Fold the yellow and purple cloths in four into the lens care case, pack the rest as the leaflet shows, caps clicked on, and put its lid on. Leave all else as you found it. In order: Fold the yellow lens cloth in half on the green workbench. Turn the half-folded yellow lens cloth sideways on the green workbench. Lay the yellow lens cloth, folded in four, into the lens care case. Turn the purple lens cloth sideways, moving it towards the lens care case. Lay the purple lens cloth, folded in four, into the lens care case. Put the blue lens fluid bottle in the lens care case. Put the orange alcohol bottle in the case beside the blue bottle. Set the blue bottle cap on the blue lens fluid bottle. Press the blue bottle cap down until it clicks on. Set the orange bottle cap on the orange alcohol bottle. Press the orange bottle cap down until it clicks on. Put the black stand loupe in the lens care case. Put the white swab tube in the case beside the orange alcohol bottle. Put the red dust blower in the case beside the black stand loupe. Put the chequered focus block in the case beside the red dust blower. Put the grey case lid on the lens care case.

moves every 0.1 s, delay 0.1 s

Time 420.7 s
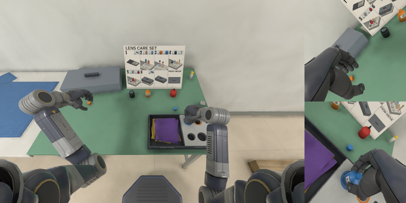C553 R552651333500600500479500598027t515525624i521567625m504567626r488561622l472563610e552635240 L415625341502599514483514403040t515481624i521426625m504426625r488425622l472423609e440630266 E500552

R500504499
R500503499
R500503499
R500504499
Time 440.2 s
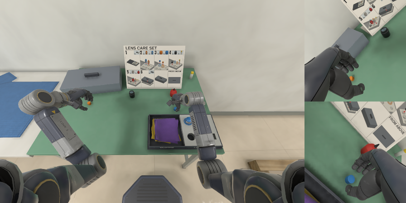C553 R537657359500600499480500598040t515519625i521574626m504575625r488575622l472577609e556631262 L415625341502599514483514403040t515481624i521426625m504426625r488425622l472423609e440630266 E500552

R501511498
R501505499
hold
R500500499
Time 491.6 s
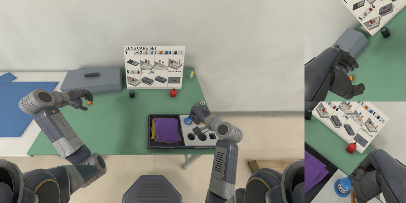C553 R553643333485594531482467593000t522544581i518548624m506544575r490540566l478538560e546634226 L415625342502599514483514403040t515481624i521426625m504426625r488425622l472423609e440630266 E500552

R500506499
R501507499
R501508499
R501509499i500499500
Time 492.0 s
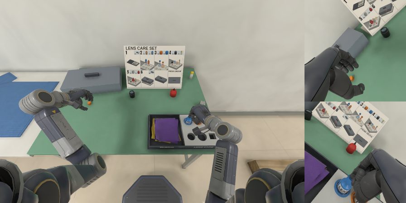C553 R553643334485594532482466592000t522544581i517550625m506544575r490540566l478538560e546633226 L415625342502599514483514403040t515481624i521426625m504426625r488425622l472423609e440630267 E500552

R501510499
R501511499
R501512499
R501513499
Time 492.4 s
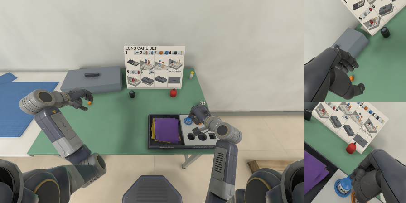C553 R553644334485593532482465592000t522544581i517548625m506543575r490540566l478538560e546633226 L415625342502599514483514403040t515481624i521426625m504426625r488425622l472423609e440630267 E500552

R501514499i500499500
R501515499
R501516499
hold
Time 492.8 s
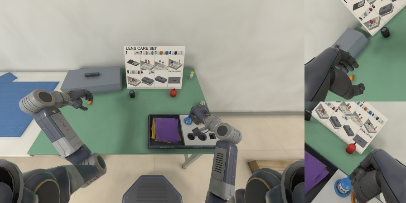C552 R553644334485593533482464592000t522544581i517549625m506543575r490540566l478538560e546633226 L415625342502599514483514403040t515481624i521426625m504426625r488425622l472423609e440630267 E500552

hold
hold
Ri500498499
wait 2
R501518499i500499500
R501519499i499500500
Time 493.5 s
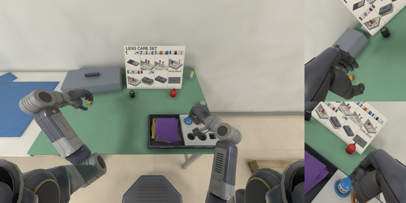C552 R553643334485593533482464592000t522544581i517549625m506543575r490540566l478538560e546633226 L415625342502599514483514403040t515481624i521426625m504426625r488425622l472423609e440630267 E500552

R501520499i500499500
R501521500i500496499
R501522500i500497499
R501523499i500497499
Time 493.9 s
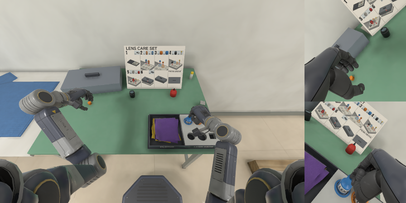C552 R553644334485593534482464591000t522544581i517549625m506543575r490540566l478538560e546633226 L415625342502599514483514403040t515481624i521426625m504426625r488425622l472423609e441630268 E500552

R501524499i500497499
R501525499
R501526499
R501527499
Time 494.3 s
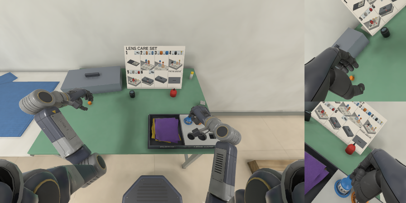C552 R553644335485593535483463591000t522544581i517549625m506543575r490540566l478538560e546633226 L415625342502599514483514403040t515481624i521426625m504426625r488425622l472423609e441630268 E500552

R501528499
R501529500
R501530500
R501531500
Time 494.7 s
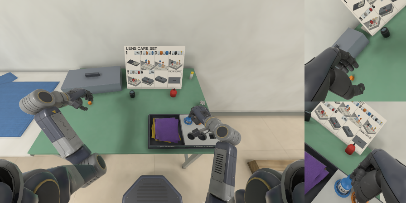C552 R554644335485592535483462591000t522544581i517549625m506543575r490540566l478538560e546633226 L415625342502599514483514403040t515481624i521426625m504426625r488425622l472423609e441630268 E500552

hold
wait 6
R501521500
R501510500
R501497501
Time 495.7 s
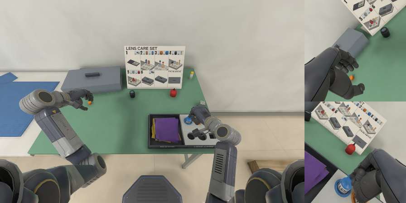C552 R554644334485593534482464592000t522544581i517550625m506543575r490540566l478538560e546633227 L415625342502599514483514403040t515481624i521426625m504426625r488425622l472423609e441630268 E500552

R502483500i501495498
R510474499
R520475498i500501500
R531483498
